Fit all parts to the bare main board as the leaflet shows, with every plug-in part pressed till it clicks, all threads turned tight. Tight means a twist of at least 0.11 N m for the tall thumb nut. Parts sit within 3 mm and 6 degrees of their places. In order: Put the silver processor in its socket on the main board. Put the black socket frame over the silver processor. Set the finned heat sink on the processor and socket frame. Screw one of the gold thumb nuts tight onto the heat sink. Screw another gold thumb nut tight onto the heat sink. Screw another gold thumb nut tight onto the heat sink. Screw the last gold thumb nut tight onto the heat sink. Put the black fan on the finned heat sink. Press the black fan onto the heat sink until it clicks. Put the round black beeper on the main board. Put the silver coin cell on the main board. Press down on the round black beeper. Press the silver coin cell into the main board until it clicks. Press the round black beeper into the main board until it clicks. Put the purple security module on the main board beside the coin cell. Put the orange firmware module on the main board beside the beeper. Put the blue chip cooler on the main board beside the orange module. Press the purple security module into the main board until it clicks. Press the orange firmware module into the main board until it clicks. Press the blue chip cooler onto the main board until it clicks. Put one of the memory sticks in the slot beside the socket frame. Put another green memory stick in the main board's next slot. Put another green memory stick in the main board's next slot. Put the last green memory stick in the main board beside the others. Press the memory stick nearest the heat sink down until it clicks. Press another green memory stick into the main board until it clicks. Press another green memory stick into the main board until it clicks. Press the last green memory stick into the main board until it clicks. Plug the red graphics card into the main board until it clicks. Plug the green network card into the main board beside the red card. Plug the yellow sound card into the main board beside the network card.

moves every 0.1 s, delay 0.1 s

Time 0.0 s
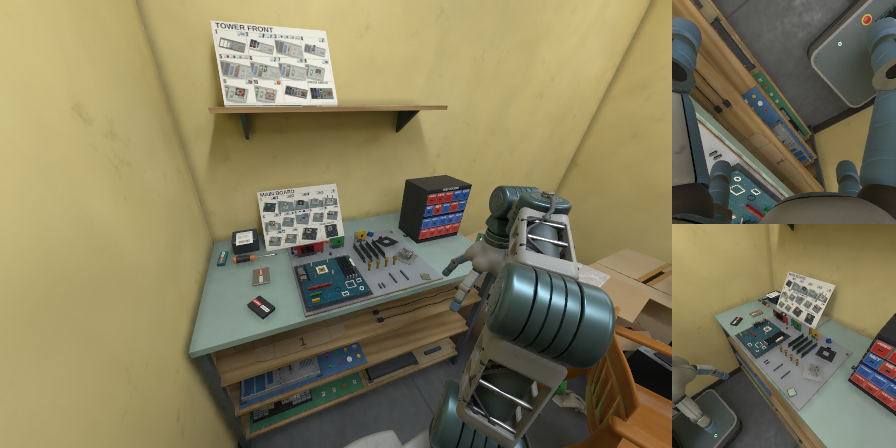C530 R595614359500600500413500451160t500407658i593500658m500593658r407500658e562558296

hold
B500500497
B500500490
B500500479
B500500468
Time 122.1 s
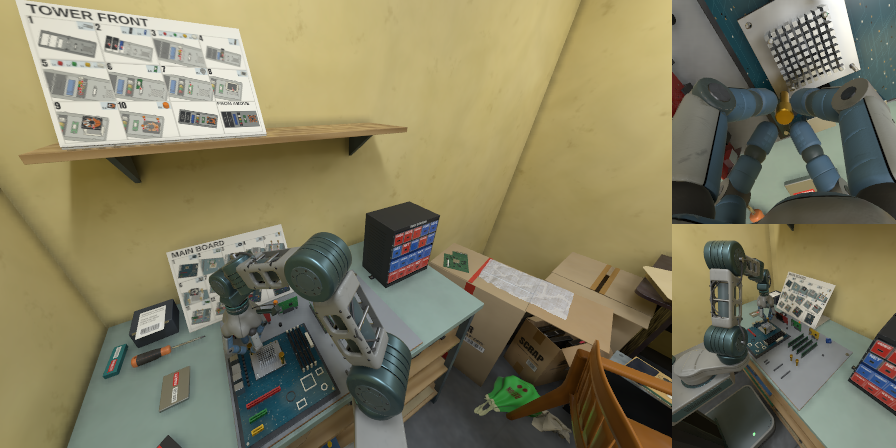C530 R434664356500600500445500416023t500479657i521500658m500521658r479500658e493567328

R500500500500439500500
R500500500500440500500
R500502500500440500500
R500504500500444501500e503504501
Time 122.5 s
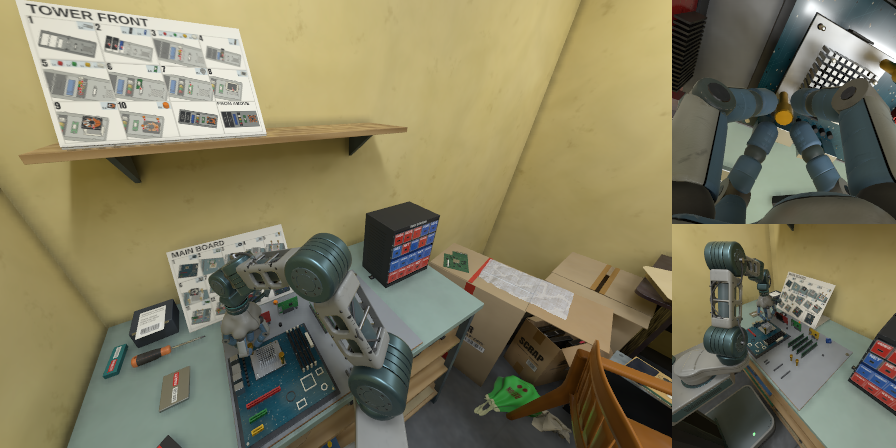C530 R434664356500600500540499409023t500479657i521500658m500521658r479500658e492567329

R500503500500464501500
hold
R500500500500498500500
hold
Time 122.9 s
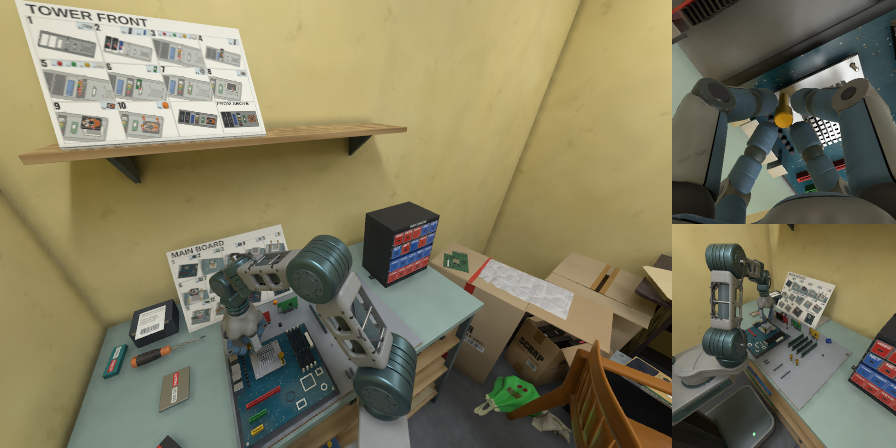C530 R434665356500600500575500434023t500479657i521500658m500521658r479500658e493568329

hold
hold
hold
Rt500505500i495500500m500495500r505500500
hold
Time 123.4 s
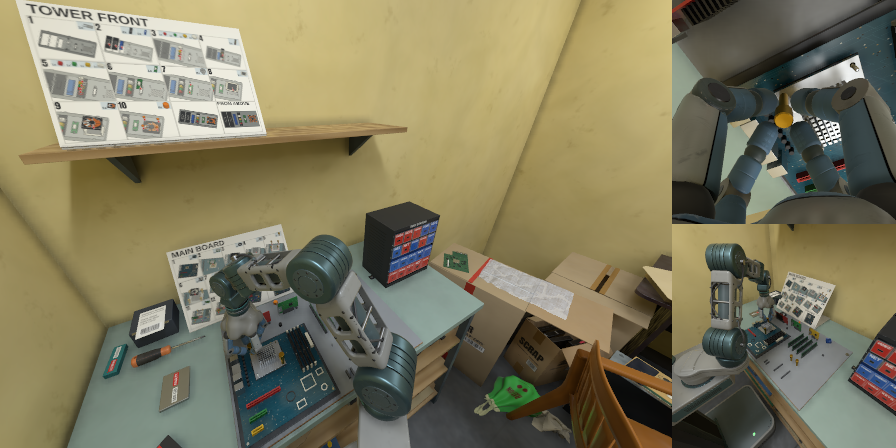C530 R434665356500600500575500434022t500479657i521500658m500521658r479500658e493568329

Rt500505500i494500500m500494500r505500500
Rt500505500i494500500m500494500r505500500
Rt500501500i495500500m500497500r505500500
Rt500510494i484500491m500484491r516500491
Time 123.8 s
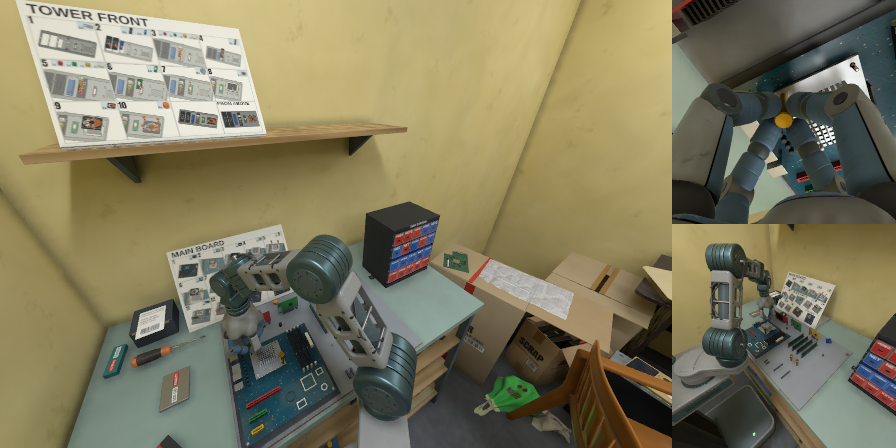C530 R434665356500600500575500434013t500484658i516500659m500516659r483500658e493568329

Rt500520487i470500479m500469479r530500479
Rt500526482i462500469m500461469r538500469
R500499500500513500500t500526483i461500469m500461469r539500469
R500499500501537500500i462500469m500461469
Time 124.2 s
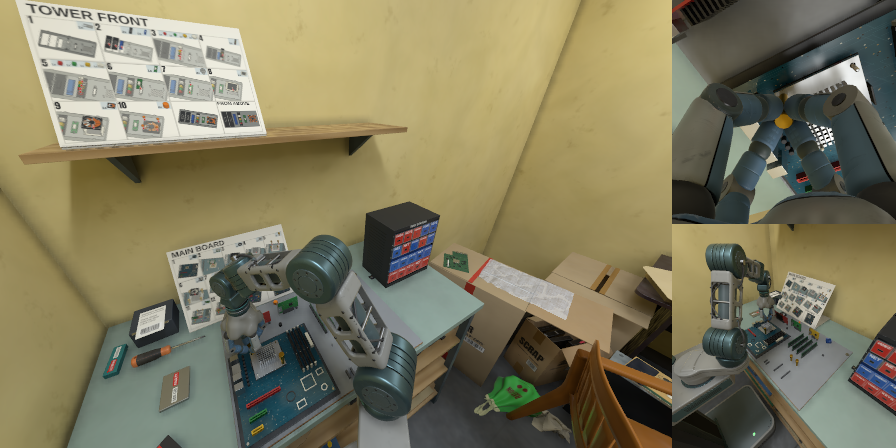C530 R434665355500600499570500429009t500486656i514500657m500514657r485500657e493568329

R500499500501554500500m500461468
R500499500500559500500t500525483
R500499500500560500500
R500499500500561500500
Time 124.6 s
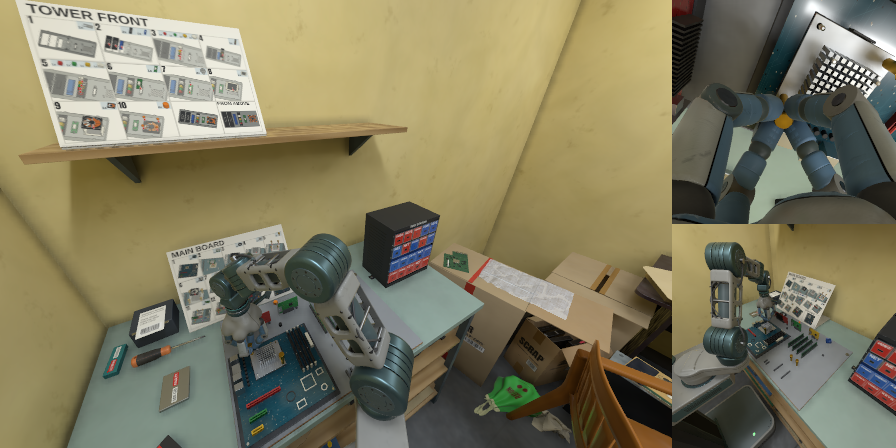C530 R434666355500600500495500400009t500486656i514500657m500514657r485500657e492567329

R500499500500561500500
R500499500500560500500e501501500
R500499500500560500500
R500499500500561500500
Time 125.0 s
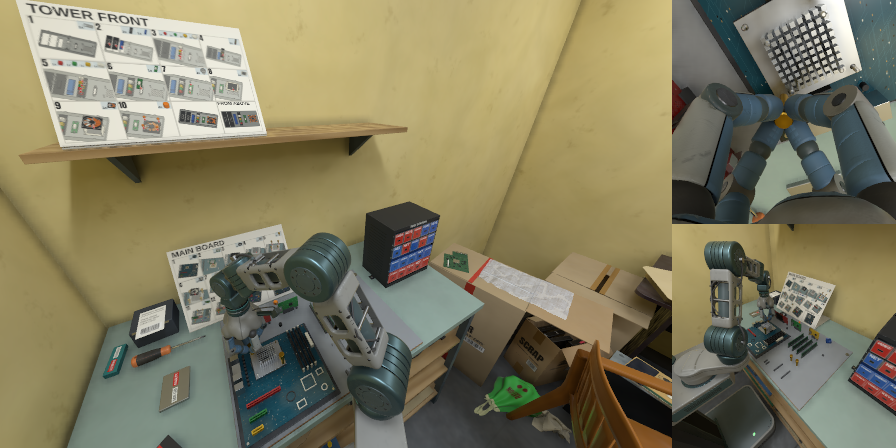C530 R434665355500600500427500432009t500486656i514500657m500514657r485500657e492567328

R500499500500561499500
R500499500500560500500
R500499500500560500500
R500498500500561500500
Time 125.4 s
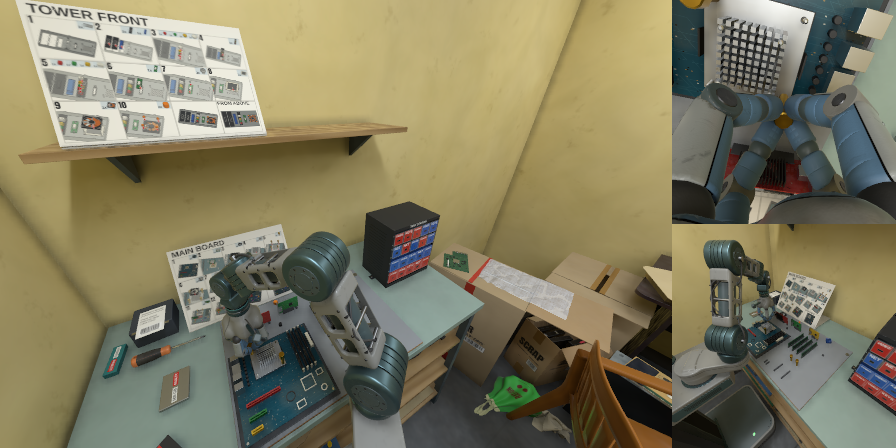C530 R434665355499600500401499514009t500486656i514500657m500514657r485500657e492566328

R500499500500561500500
R500499500500560500500
R500499500500560500500e499501501
R500499500500560500500
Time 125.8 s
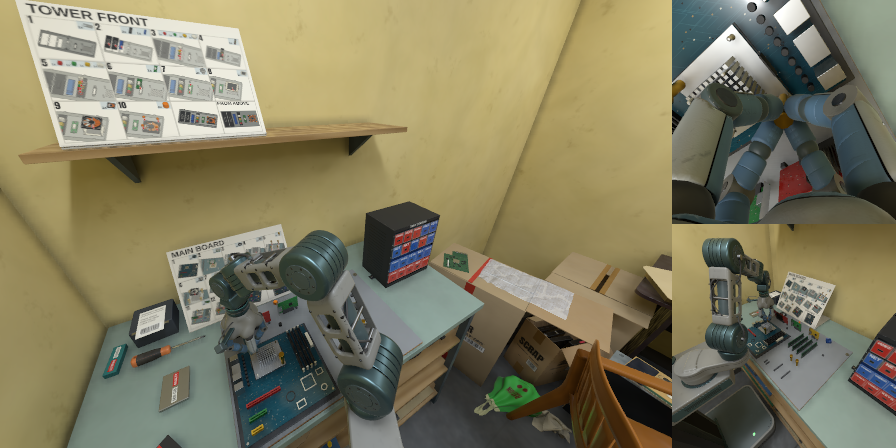C530 R434666355500600500458500591009t500486656i514500657m500514657r485500657e491565328

R501498500500560500500
R500498500500561500500
R500498500500561500500
R501498500500560500500
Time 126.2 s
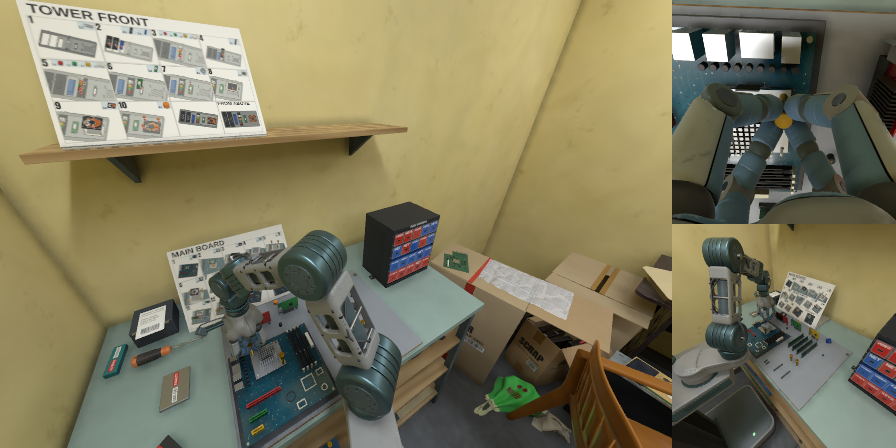C530 R434666355500600500544500590009t500486656i514500657m500514657r485500657e490565327

R500498500500560500500t500525484i461500468r539500469
R500498500500561500500
R500498500500561501500
R500498500501560501500e501499499
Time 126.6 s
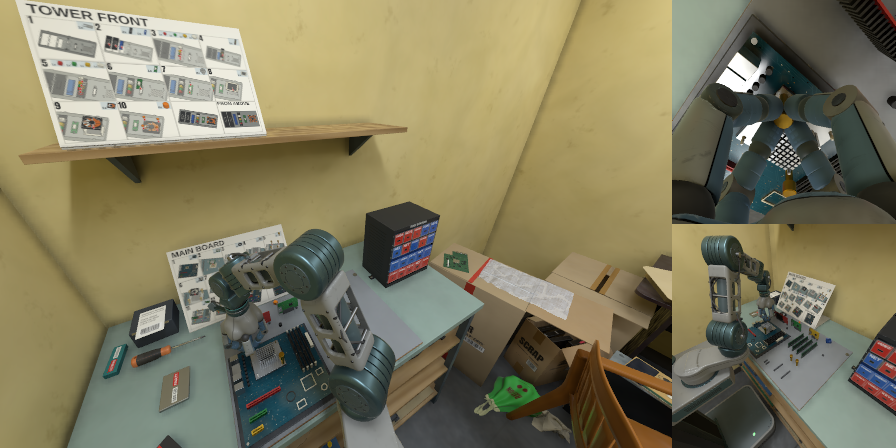C530 R434666355501600500594500533009t500486656i514500657m500514657r485500657e489564327

R500498500501547500500
R500498500500524500500
hold
hold
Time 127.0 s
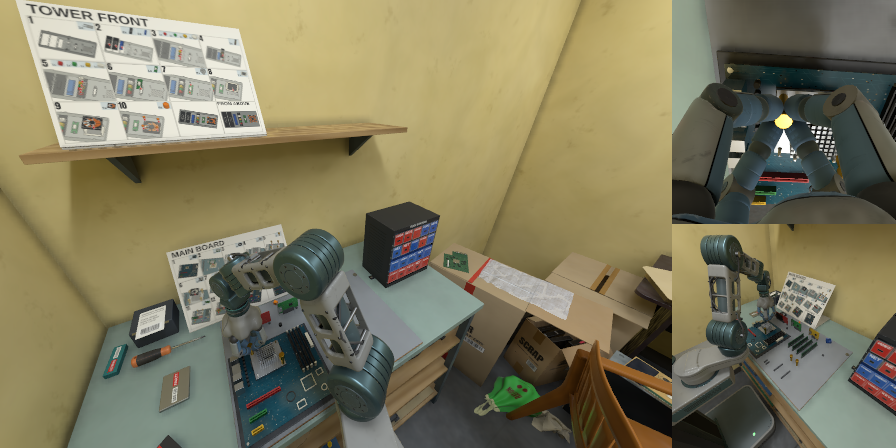C530 R434666355500600500598500480009t500486656i514500657m500514657r485500657e489564326

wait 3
R500497500
hold
hold
Rt500513493i478500486m500478486r522500486
R500496500t500499500i500500501m500499500r499500500
Rt500498500i502500500m500502500r498500500
Rt500496500i504500500m500504500r496500500
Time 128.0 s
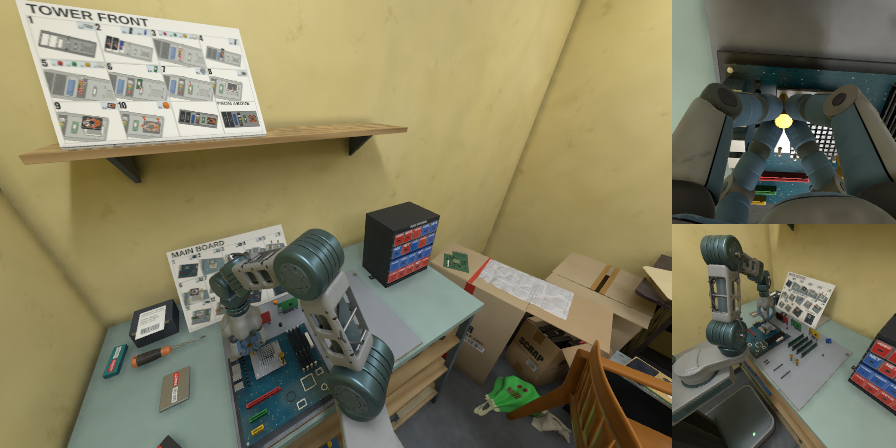C530 R434665355500600500598500480012t500484657i515500658m500516658r484500658e489564326

Ri503500499m500503499r497500499
Rm500502499
Ri503500500m500503500r498500500
Rt500499500i503500500r498500500
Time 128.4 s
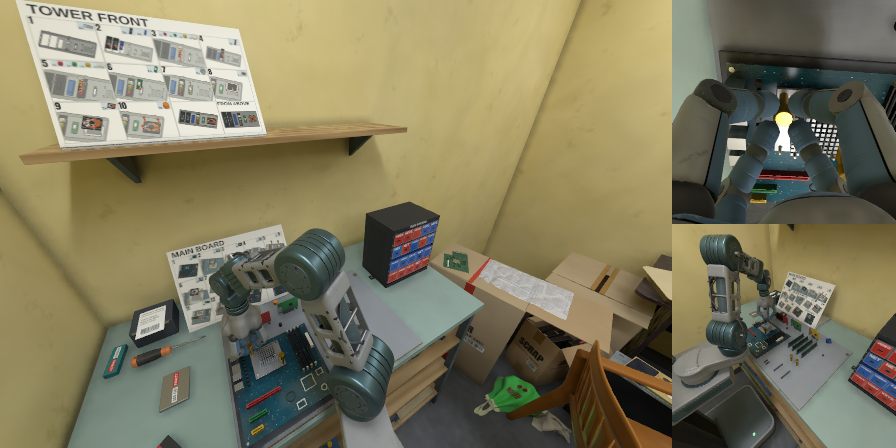C530 R434665356500600500598500480020t500481657i520500658m500520657r480500657e489563326

Rt500498501
R501499500
R501497500500487500500
R500497500500463500500m500501500
R500498500500446500500
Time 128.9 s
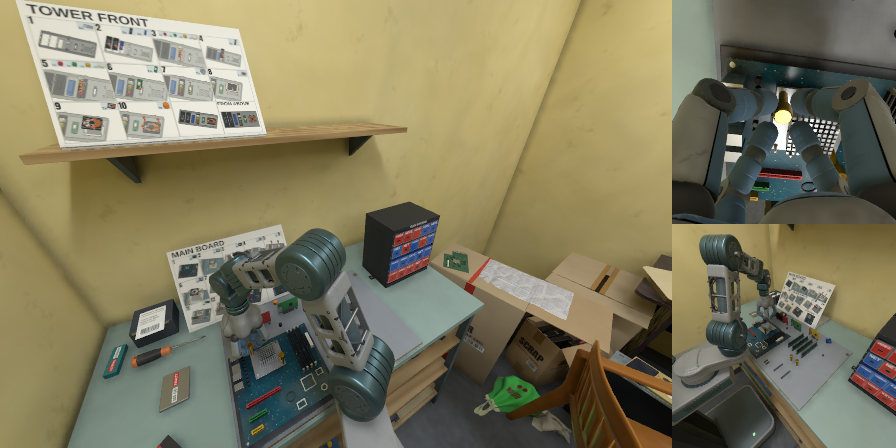C530 R434664356500600500600500504023t500479657i521500657m500521657r479500657e490563326

R500500500500441500500
R500500500500440500500
R500500500500439500500
R500500500500439500500
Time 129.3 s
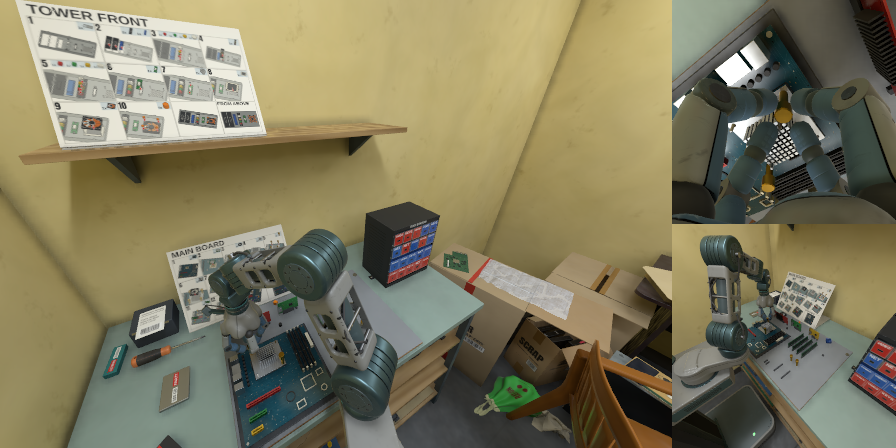C530 R434664356500600500560500580023t500479657i521500657m500521657r479500657e491564327

R501500500500440500500t500499500
R500500500500440500500
R500500500500439500500
R500500500500439500500e503504502
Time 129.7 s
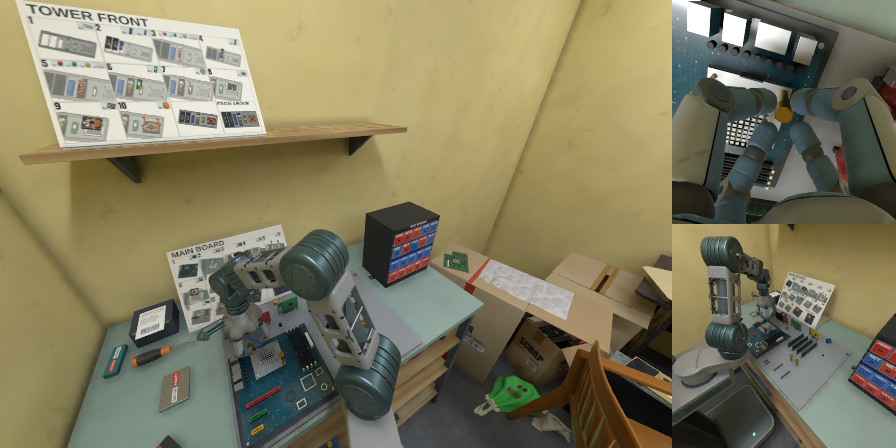C530 R434664356500600500476500597024t500478657i521500657m500521657r479500657e491564327

R500500500500439500500
R500500500500440499500
R500499500500440499500
R500500500500440500500
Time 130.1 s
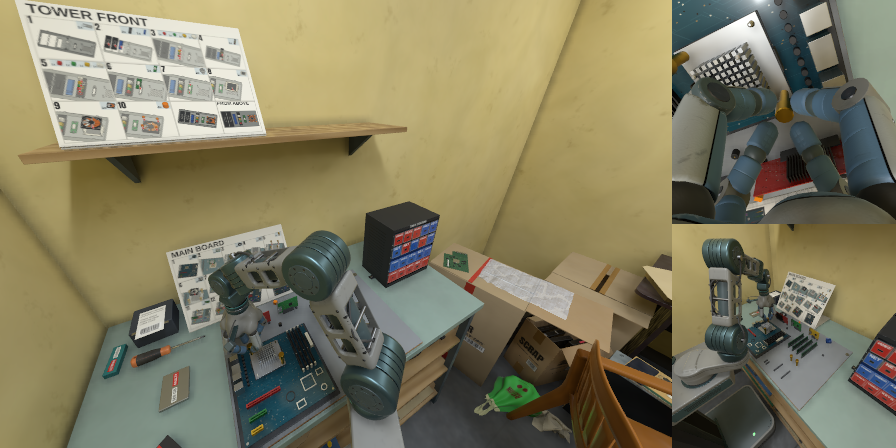C530 R434664356500600500410500543024t500478658i521500657m500521657r479500657e492565328

R500500500500439500500
R500500500500439500500
R500500500500440500500
R500500500500440500500
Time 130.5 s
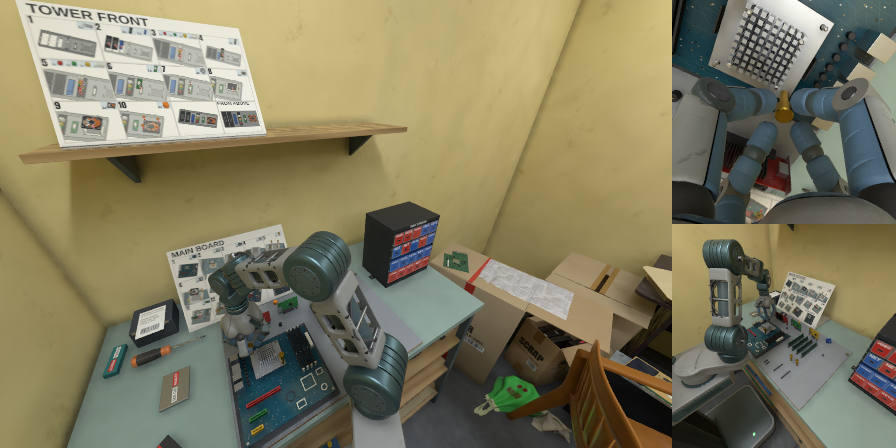C530 R434664356500600500410500457024t500478658i521500657m500521657r479500657e493566328

R500500500500439500500
R500500500500439500500e503505502
R500499500500440500500
R501500500500440500500
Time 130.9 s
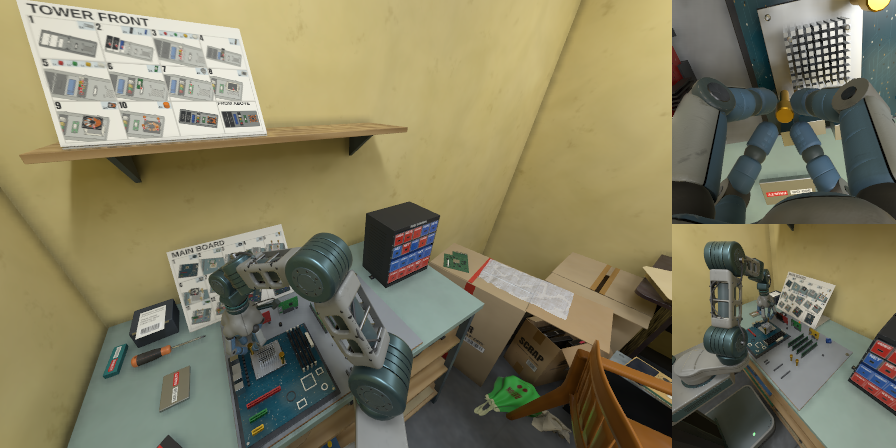C530 R434664356500600500476500403024t500478658i521500657m500521657r479500657e493568329

R500500499500440500500
R500501499500439500500
R500503500500439500500
R500504501500453500500
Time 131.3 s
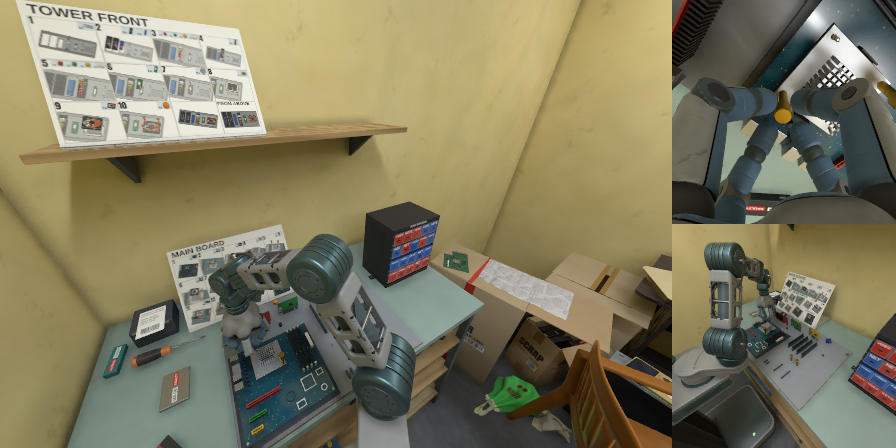C530 R434664355500600500561500420024t500478658i521500657m500521657r479500657e493568329

R500502500500477500500
hold
hold
R500500501500500500500
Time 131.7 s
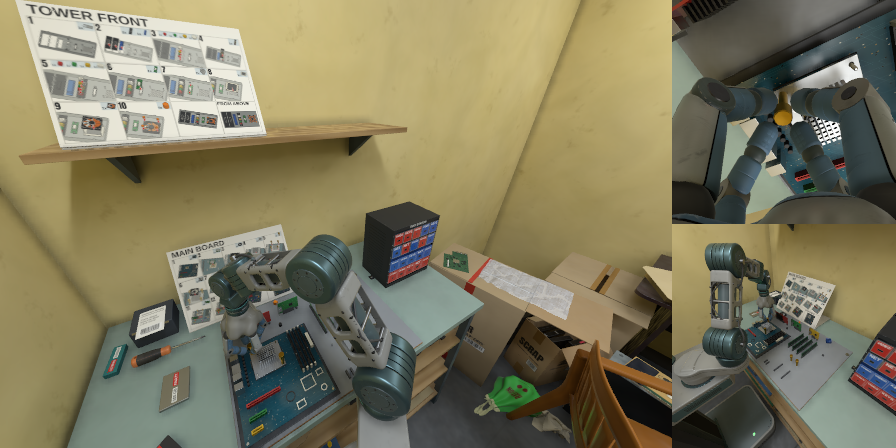C530 R434665355500600500575500434024t500478658i521500657m500521657r479500657e493568329

hold
hold
Rt500505500i495500500m500495500r509500500
hold
Rt500505500i495500500m500495500r504500500
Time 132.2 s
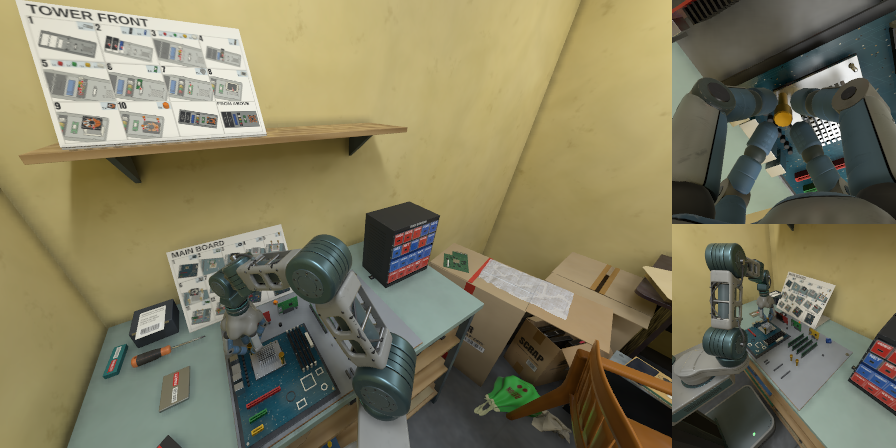C530 R434665356500600500576500435023t500479658i521500658m500521657r480500657e493568329

Rt500505500i495500500m500495500r499500500
Rt500503500i495500500m500495500
R500500500t500506497i491500496m500491496r511500495
Rt500515490i477500485m500477485r527500484
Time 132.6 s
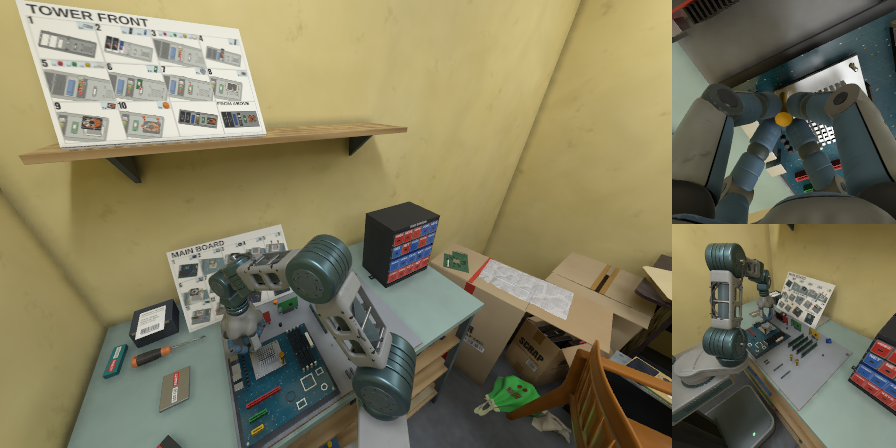C530 R434665356500600500576500435013t500484658i515500658m500516658r483500658e493568329

Rt500520487i470500479m500470479r532500480
R500500500500513501500
R500499500500537501500i472500480
R500499500500554500500t500520488i470500479m500470479r531500480
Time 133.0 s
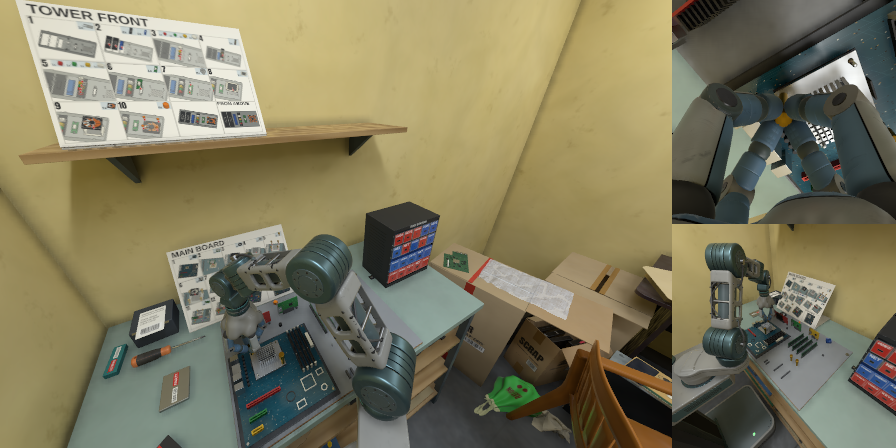C530 R434665356500600500558500418010t500485656i514500657m500514657r485500657e493568329

R500499500500560500500t500522486i467500475m500466475r535500476
R500499500500561500500t500525484i463500471m500463471r538500472
R500499500500560500500t500526483i462500469m500462469r539500470e500501500
R500499500500560499500
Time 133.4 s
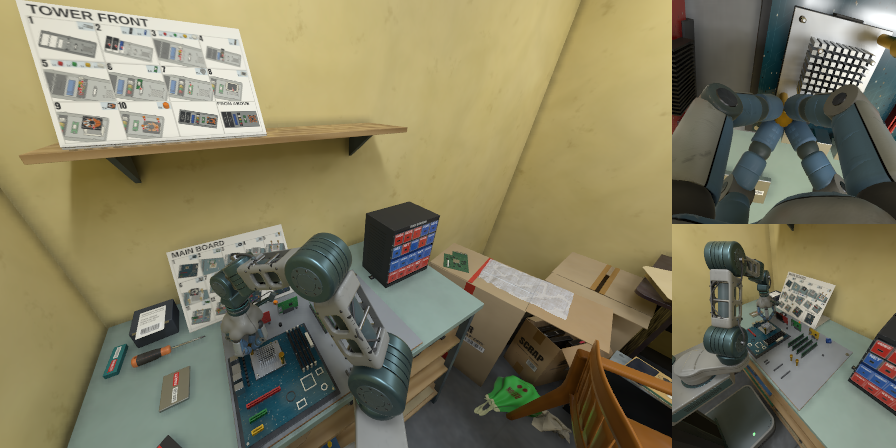C530 R434665355500600500474499403010t500486656i514500657m500514657r486500657e493567329

R500499500500561499500
R500499500500561500500
R500499500500560500500
R500499500500560500500
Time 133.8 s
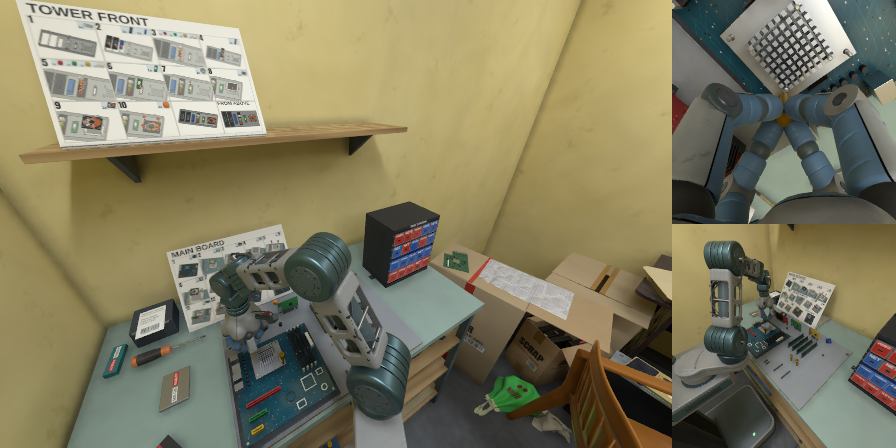C530 R434665355499600500409499459009t500486656i514500657m500514657r485500657e492566328

R500499500500561500500
R500499500500561500500
R501499500500561500500e500501501
R501499500500560500500
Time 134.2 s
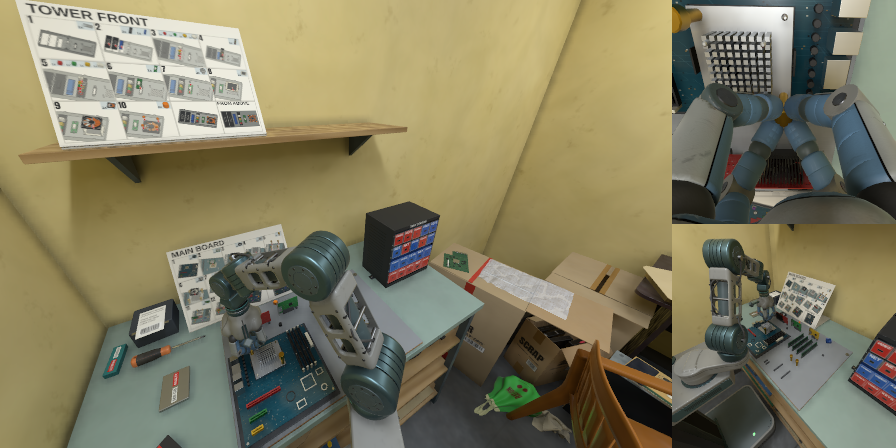C530 R434665355500600500406500535009t500486656i514500657m500514657r485500657e492566328

R501499500500560500500
R501499500499561500500
R501499500499561500500
R501499500500560500500
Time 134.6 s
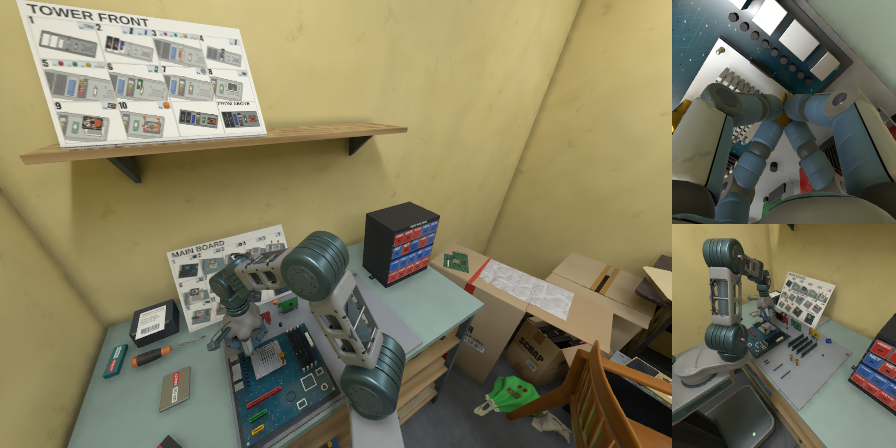C530 R434665355500600500479500598009t500486656i514500657m500514657r486500657e491565328

R501499500500560500500
R501499500500561500500
R500499500500561500500
R500499500500561500500e500500499
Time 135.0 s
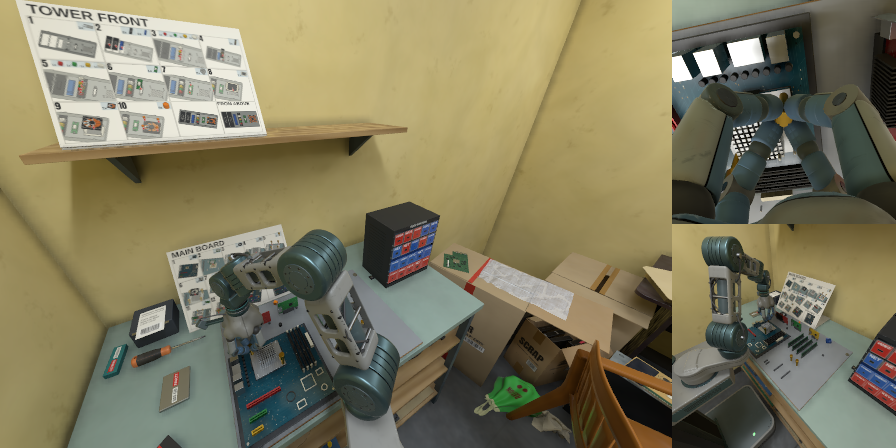C530 R434665355500600500553500585009t500485656i514500657m500514657r486500657e490565327

R500499500500561500500
R500499500500560500500
R500499500500560500500
R500499500501547500500t500525483m501462469
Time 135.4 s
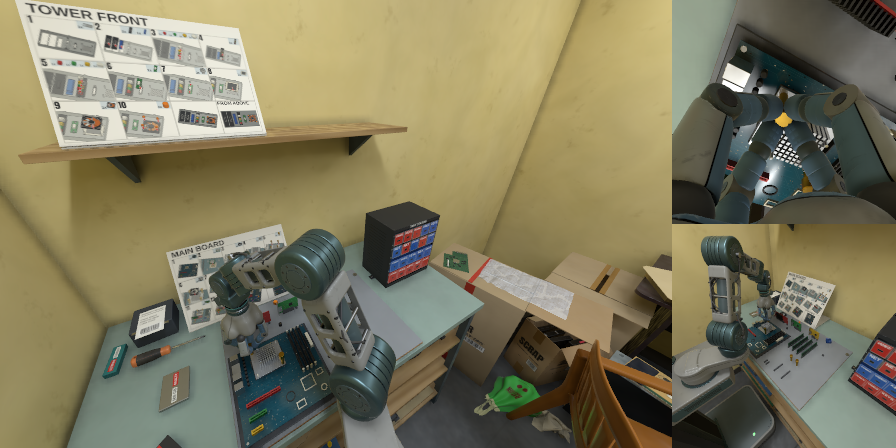C530 R434665356500600499600500501009t500486656i514500657m500514657r485500657e489564327

R500499500501524500500
Rm501462469
Rt500523485i464500472m501464472r536500473
Rt500518490i471500480m501471480r530500481
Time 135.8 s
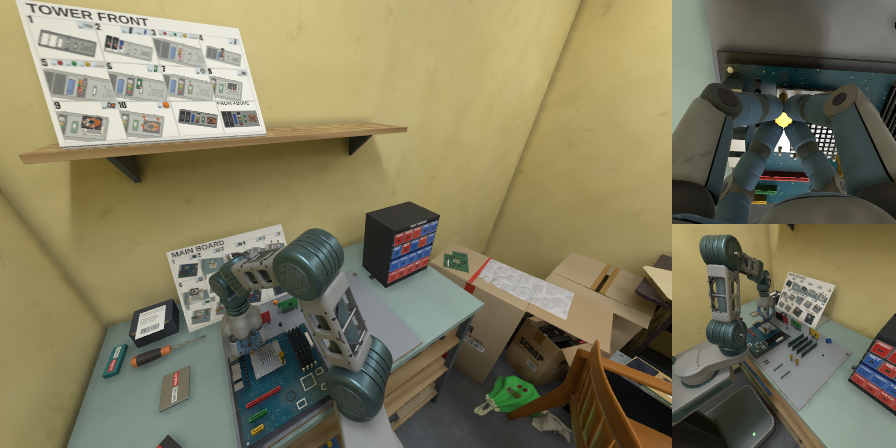C530 R434665356500600500598500480010t500485656i514500657m500514657r485500657e489563326

R500499500500500500500t500517490i472500480m502472480r529500481
Rt500513493i478500486m501478486r522500487
Rt500505498i492500496m500492496r508500496
R500498500t500499500i501500500m500501500r499500500
Rt500497500i503500500m500503500r497500500
R500499500t500496500i504500500m500504500r496500500
Rt500497499
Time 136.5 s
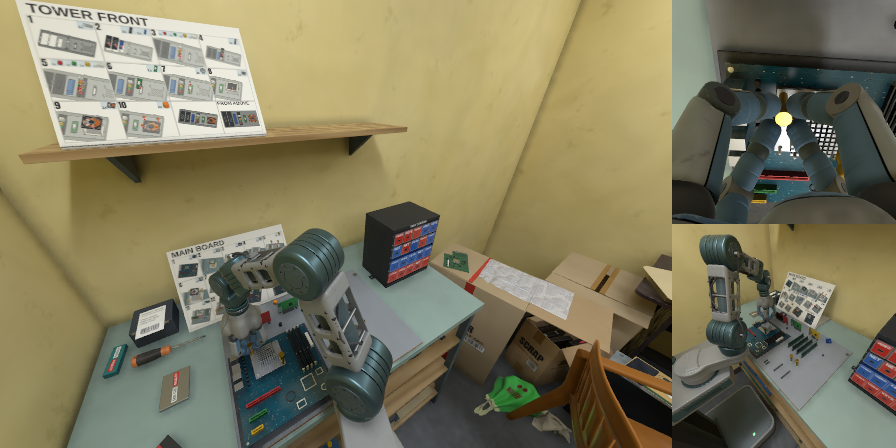C530 R434665356500600500598500480016t500482657i517500657m500518657r482500657e489563326

Rt500499500i503500500m500503500
Rt500499500r498500500
Rt500499501i502500500m500502500
R500499500t500498501
R500498500500496500500m500502500
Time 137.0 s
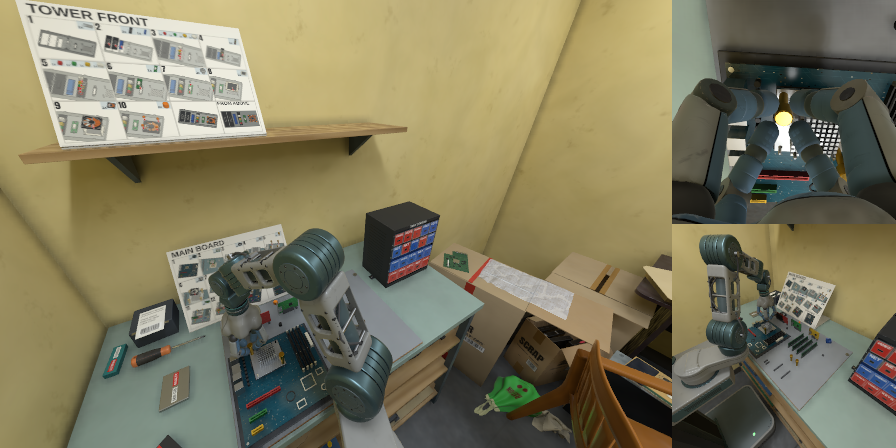C530 R434665356500600500598500480021t500480657i520500657m500520657r479500657e489563326

R500497500500475500500
R501498500500453500500
R501499500500442500500
R500499500500440500500
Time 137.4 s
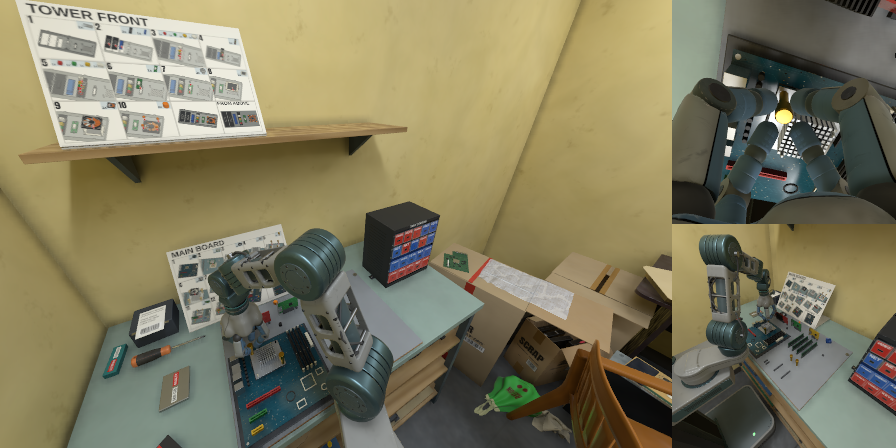C530 R434664356500600500597500525024t500479658i521500657m500522657r479500657e490563326

R500500500499440500500
R500500500499440500500r499500500e504503504
R500500500500439500500
R501500500500439500500
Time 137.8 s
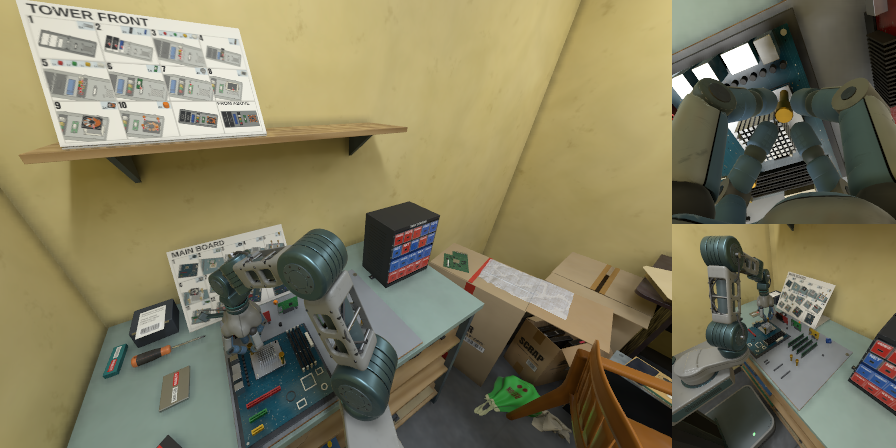C530 R434664356500600500552500586024t500479658i521500657m500522657r479500657e491564327

R500500500500440500500
R500500500500440500500
R500500500500440500500
R500500500500439500500
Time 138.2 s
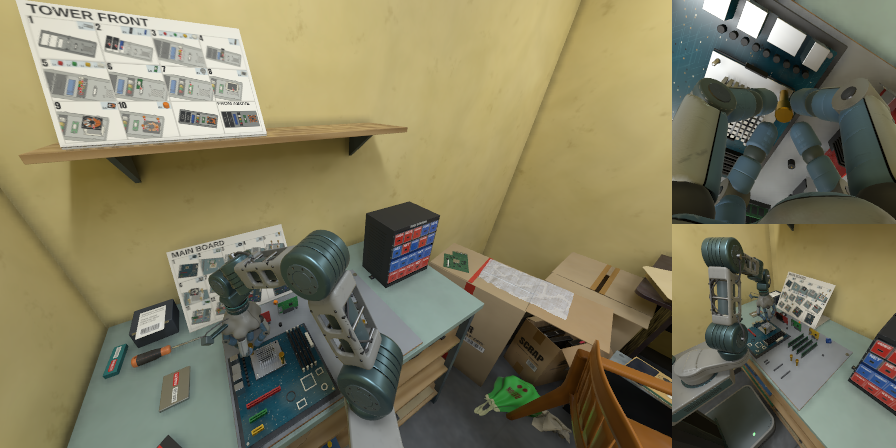C530 R434664355500600500456500590024t500479658i521500657m500522657r478500657e492565327

R500500500500439500500
R500500500500440500500
R500500500500440500500e503504502
R500500500500440500500
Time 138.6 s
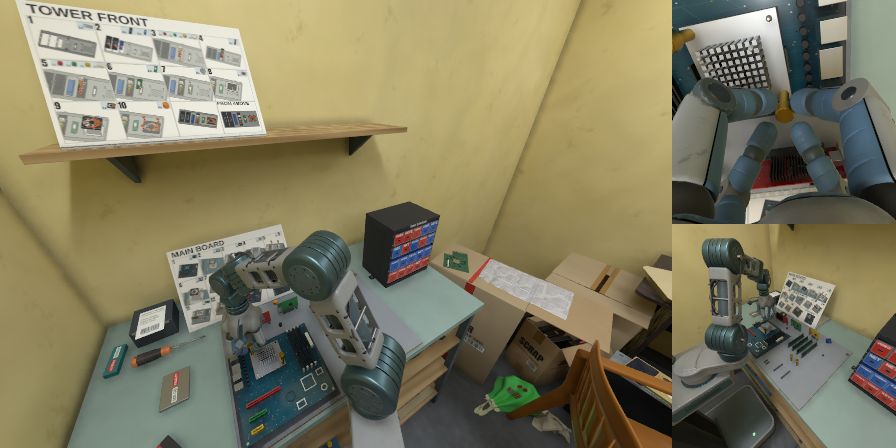C530 R434664356500600500406500533024t500479658i521500657m500522657r478500657e492565328

R501500500500440500500
R500500500500439500500
R499500500500439500500
R500500500500440500500
